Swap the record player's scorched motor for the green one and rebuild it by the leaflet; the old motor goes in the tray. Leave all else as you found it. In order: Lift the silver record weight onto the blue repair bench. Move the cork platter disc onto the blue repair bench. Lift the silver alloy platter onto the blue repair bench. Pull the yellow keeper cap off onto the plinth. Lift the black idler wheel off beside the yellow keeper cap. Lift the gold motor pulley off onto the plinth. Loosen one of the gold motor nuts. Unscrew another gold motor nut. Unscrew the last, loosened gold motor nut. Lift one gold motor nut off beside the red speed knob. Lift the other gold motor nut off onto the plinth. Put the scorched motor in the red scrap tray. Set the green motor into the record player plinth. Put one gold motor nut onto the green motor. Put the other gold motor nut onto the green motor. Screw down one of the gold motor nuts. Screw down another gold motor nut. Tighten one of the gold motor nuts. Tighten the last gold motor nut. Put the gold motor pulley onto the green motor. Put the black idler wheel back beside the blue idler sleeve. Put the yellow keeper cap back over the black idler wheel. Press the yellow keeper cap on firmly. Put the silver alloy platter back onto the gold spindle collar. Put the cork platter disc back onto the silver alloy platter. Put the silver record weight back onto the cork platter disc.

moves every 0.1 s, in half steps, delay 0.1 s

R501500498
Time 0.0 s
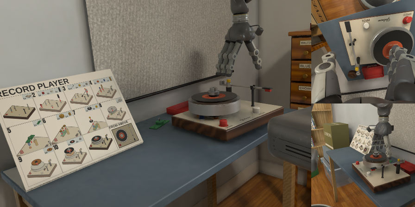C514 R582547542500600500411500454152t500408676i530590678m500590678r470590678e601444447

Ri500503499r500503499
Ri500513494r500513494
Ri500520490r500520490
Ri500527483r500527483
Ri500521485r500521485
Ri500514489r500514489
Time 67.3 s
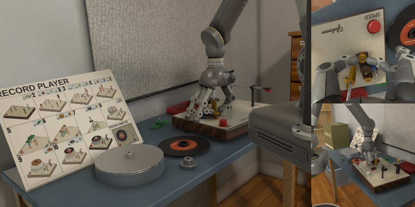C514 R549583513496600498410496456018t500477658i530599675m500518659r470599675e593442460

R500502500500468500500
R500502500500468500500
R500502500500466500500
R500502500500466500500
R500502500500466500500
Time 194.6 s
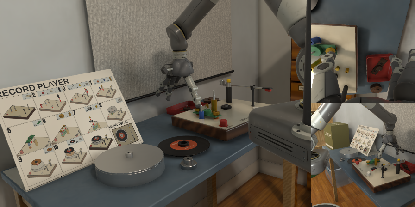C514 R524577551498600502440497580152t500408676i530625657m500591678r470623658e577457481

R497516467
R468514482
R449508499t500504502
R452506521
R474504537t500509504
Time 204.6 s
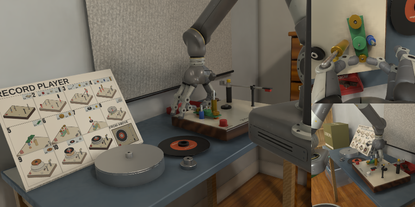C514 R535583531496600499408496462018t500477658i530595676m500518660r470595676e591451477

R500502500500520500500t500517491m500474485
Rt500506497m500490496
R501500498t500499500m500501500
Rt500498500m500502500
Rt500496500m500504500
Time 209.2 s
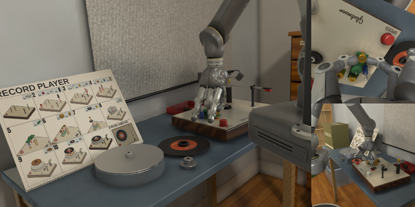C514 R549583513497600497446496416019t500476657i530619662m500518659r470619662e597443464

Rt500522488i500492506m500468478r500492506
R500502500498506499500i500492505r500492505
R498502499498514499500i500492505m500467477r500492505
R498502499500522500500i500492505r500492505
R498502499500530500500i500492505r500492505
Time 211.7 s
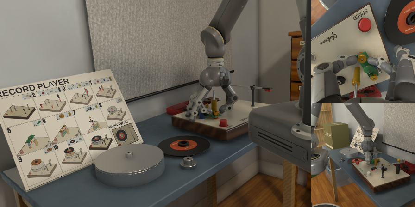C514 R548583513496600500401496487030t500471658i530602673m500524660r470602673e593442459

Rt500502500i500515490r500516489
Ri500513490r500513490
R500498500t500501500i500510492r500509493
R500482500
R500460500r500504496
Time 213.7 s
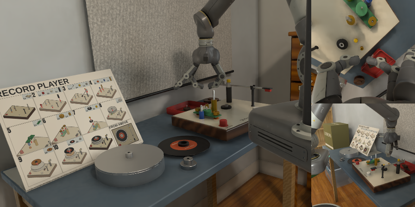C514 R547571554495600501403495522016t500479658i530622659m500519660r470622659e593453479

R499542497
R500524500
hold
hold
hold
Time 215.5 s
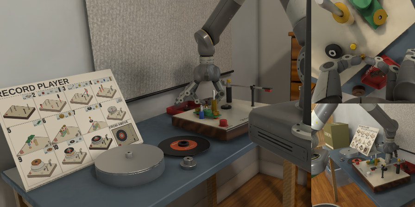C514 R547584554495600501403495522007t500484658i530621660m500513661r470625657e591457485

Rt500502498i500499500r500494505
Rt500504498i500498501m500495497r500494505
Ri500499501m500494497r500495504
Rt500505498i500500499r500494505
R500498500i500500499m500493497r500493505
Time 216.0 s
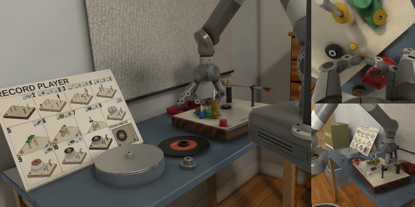C514 R547585554495600501403495522006t500483658i530616664m500513660r470617663e591457485

R500482500t500505497i500498501m500492496r500492505
R500462500t500506497i500492505m500491495r500492505
R501438498m500490495r500493505
R500424494t500507496i500492505m500489494r500494504
R494428468i500492505m500488494r500492504
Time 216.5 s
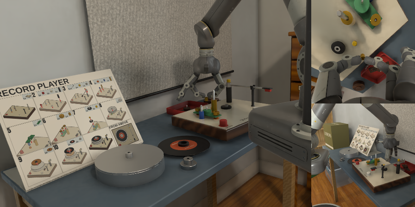C514 R547570552495600502403495522006t500483658i530607670m500513660r470605671e593452478

R489442441t500508496i500492505r500493504
R486454419499500497500i500492504r500493503
R484462407498500495500i500493503m500488493r500495503
R484466407
R487474417499500497500
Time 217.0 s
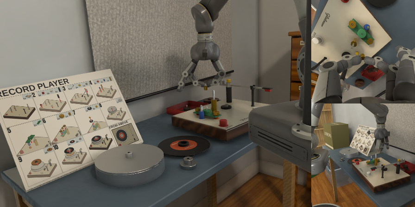C514 R543559532497600502402497522006t500484658i530597675m500513661r470596676e593442459

R492500440t500508495i500498501r500498501
R495528466
R498548489496500499500
R499554497
R499550502
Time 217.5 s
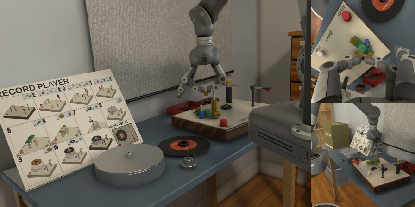C514 R542567523498600500402498522006t500484658i530595676m500513661r470595676e591441457

R500538500
R501520498
hold
R502500501
hold
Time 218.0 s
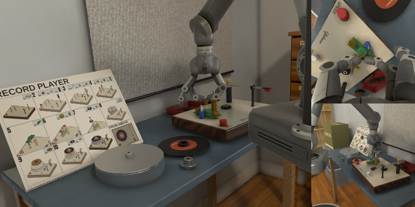C514 R542572523498600500402498522006t500484658i530595676m500513661r470595676e591442461

hold
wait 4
R498506499
R498512499
R500516500
R500514500
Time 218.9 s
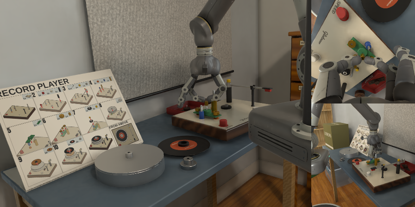C514 R542574523498600500402498522006t500484658i530595676m500513661r470595676e590443462

R500508500
hold
hold
R500500500
hold
hold
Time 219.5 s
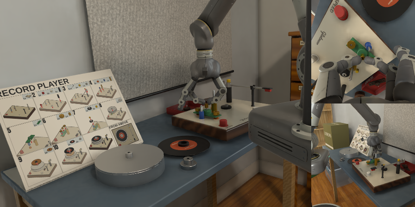C514 R542576523498600500402498522006t500484658i530595676m500513661r470595676e590443463

R500504500
R500510500
R500512500
R500508500t500506496m500491495
R500506500t500502499m500497499
Rt500499500m500501500
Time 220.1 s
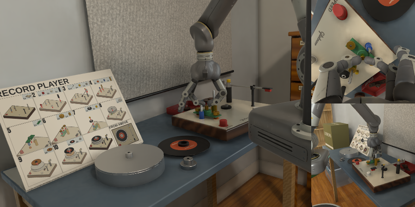C514 R542578523498600500402498522006t500483658i530595676m500513661r470595676e590444464

Rt500498500m500502500
Rt500496500m500504500
Rt500495500m500505500
Ri500514493m500505500r500514492
Rt500498500i500517491r500520488
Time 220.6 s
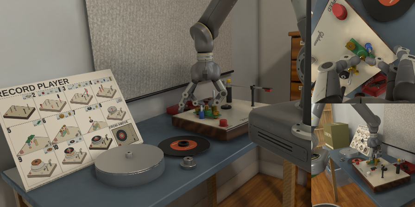C514 R542578523498600500402498522014t500479658i530595676m500517660r470595676e590444464

Ri500517490r500520487
R500496500i500516489r500515490
R500480500i500513490r500510493
R500460500i500509493r500507494
R500436500
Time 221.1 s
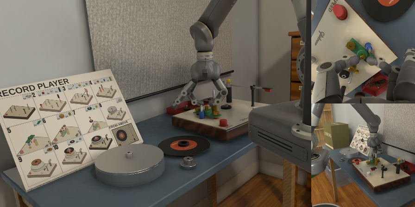C514 R542575523498600500402498522018t500478658i530621660m500519661r470622660e590443461

R503424503t500498500i500502498m500502500r500503497
R521432518500504500500r500503497
R540456537500508500500i500501499r500503497
R556496558499512502500i500504496r500503497
R565528568501514503500i500504496r500503497
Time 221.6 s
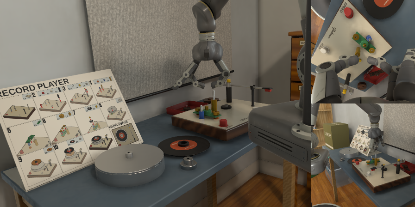C514 R548560528497600501403497526021t500476658i530622660m500521661r470619662e594441456

R571542570501516503500r500503497
R567542564501514503500
R550546550501510503500i500504496r500503497
R533552533502508501500r500503497
R517548517
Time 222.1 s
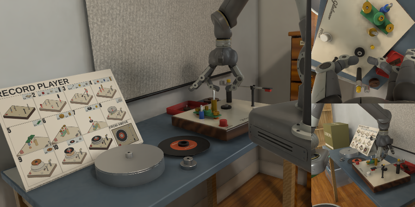C514 R565573545495600502408495538022t500476658i530622660m500521661r470616664e598446470

R506540506r500505496
R502524501r500506495
hold
Rr500505496
Rr500505496
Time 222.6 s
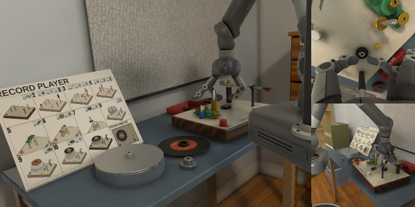C514 R566579546495600502408495538022t500476658i530622660m500521661r470619662e598448473

Rr500505496
Rr500503497
hold
hold
R500512500
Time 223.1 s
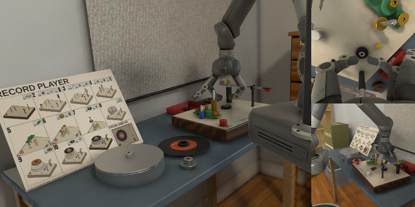C514 R566579546495600502408495538022t500476658i530622660m500521661r470624657e598448473

R500524500
R500528500
R500524500t500505500i500503497m500495500
R500516500m500494500
Rt500505500
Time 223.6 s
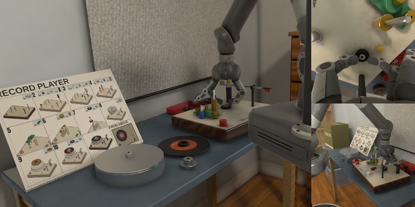C514 R566585546495600502408495538018t500478658i530621660m500519661r470624657e597450476

Rt500504499m500494499
Rt500503500m500494500
Rt500500499m500498499
Rt500502497i500502499m500494496r500496503
Ri500499501r500493506
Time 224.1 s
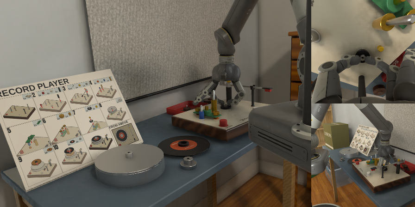C514 R566585546495600502408495538010t500481659i530621660m500514661r470624657e597450476

Rt500505497i500497503m500493496r500492506
R500500500i500495504m500492497r500492506
Rt500506497i500495504m500492496r500492506
R500498500t500507497i500494504m500491495r500493505
R500482500i500494505m500490495r500492505
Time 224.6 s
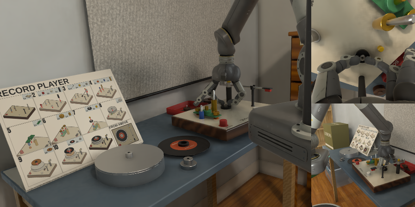C514 R566585546495600502408495538010t500481658i530615665m500514660r470611667e597450476

R500462500i500493505r500492505
R501438498t500508496i500493505m500488494r500492505
R499424497i500495503r500492505
R490420492i500497502m500487493r500493504
R479424482i500497502
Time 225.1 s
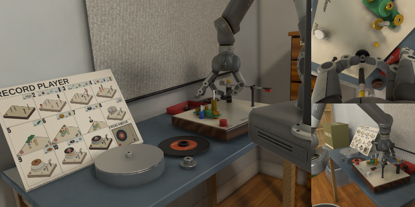C514 R565570546495600503408495538010t500481658i530607671m500514661r470601674e598444466

R461434465
R448448450498500499500
R435466439497500497500r500498501
R428480434
R426492433499500497500
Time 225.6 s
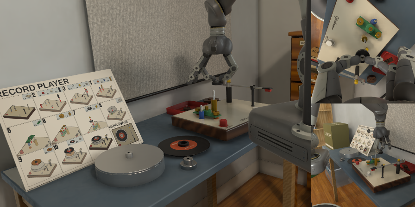C514 R552556533497600502408496538010t500481658i530604672m500514661r470597676e594440454

R433504436499500497500
R447518452
R463532466498500499500
R476542479
R486548486
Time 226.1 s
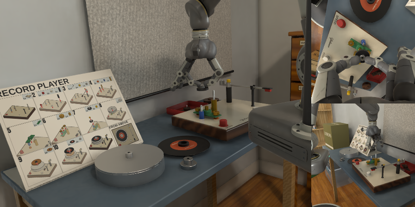C514 R537560520499600501408498539010t500481658i530604673m500514661r470596676e590440453

R493546491
R499538497
R500520500
R500506500
hold
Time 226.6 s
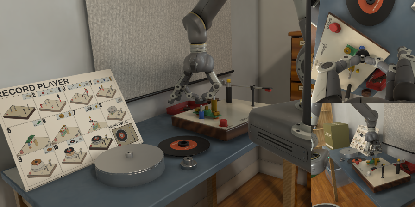C514 R535570518498600501408498538010t500481658i530604673m500514661r470596676e588442458

hold
hold
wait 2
R503506499
R503512499
R503516499
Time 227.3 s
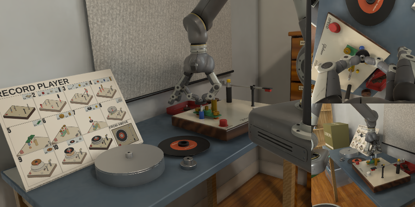C514 R536571518498600501408498539010t500481658i530604673m500514661r470596676e588442458

R502516501
hold
R500502500
hold
hold
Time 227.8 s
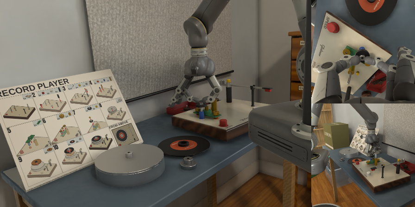C514 R536573518498600501408498538010t500481658i530604673m500514661r470596676e588442459

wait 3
R500506500
R500512500
R500516500
R500516500
R500514500
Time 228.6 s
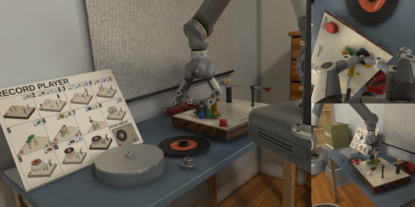C514 R536576518498600501408498538010t500481658i530604673m500514661r470596676e587443461

R500514500
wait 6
Rt500504498m500494497
Rt500500499m500499500
Rt500498500m500501500
Rt500497500m500503500
Rt500496500m500505500
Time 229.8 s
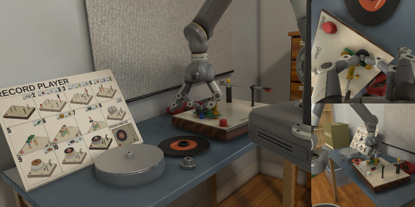C514 R536578518498600501408498538012t500479658i530604673m500514661r470596676e587444462

R500498500t500496500i500508494m500508500r500512493
Ri500514490m500506500r500517490
Rt500499500i500515489r500516490
R502498501i500512491r500516489
R501482503i500508494r500513490
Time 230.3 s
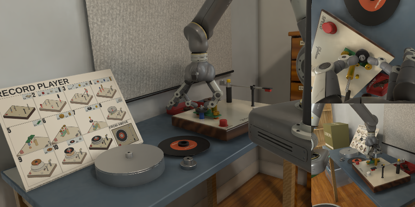C514 R536577518498600501408498538023t500476658i530620661m500522661r470615665e587443462

R502464505
R508444513i500502498
R516432527t500501499m500498499r500503497
R528436548499500502500t500501500i500502498r500505496
R538446566i500503497m500499500
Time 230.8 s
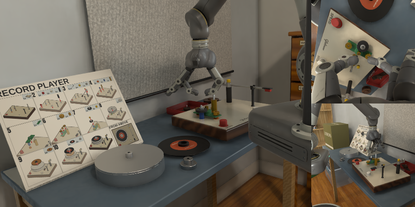C514 R541561526497600501408497538021t500476658i530622659m500521660r470623659e591441456

R544462579501500503500t500501500r500503497
R544480579501500503500
R538508566501500503500i500504496
R529532550
R515548529e509518541
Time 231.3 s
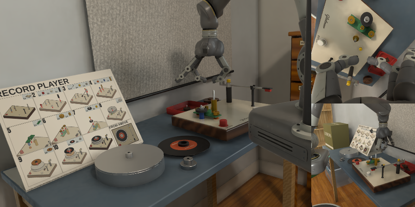C514 R550561543495600502408495538021t500477658i530622659m500521660r470625657e594444465

R508558513e506518536
R502562505
R500560500
R500552500
R500540500
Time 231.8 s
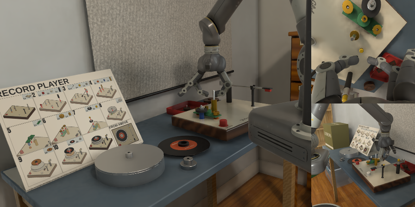C514 R551577545495600502408495538021t500477658i530622659m500521660r470625657e594449474

R501522498
hold
hold
hold
hold
hold
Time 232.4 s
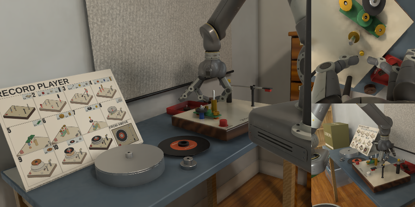C514 R551579545495600502408495538021t500477658i530622659m500521660r470625657e593450475

hold
R500512500
R498524499
R499528497
R499524497t500504500i500503497m500495500
R500514500t500505500
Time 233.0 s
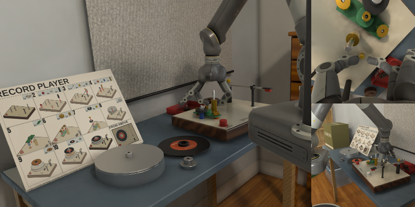C514 R551585545495600502408495538017t500479658i530622660m500519660r470625657e593452478

R500506500m500495500
Rt500504500i500503497m500495500
Rt500503500m500495500
Rt500504500m500495500
Rt500500499m500497498
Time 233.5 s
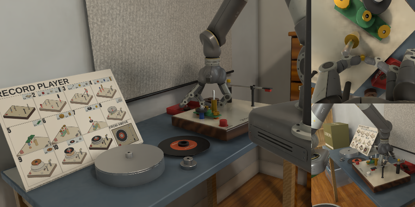C514 R551585545495600502408495538008t500482659i530621661m500514661r470625657e592452479

Rt500504497i500501499m500492495r500495504
Rt500507494i500497502m500486491r500493506
Rt500509494i500494505m500485491r500492506
Rt500510494i500494505m500484491r500492506
R500496500i500495503r500492506
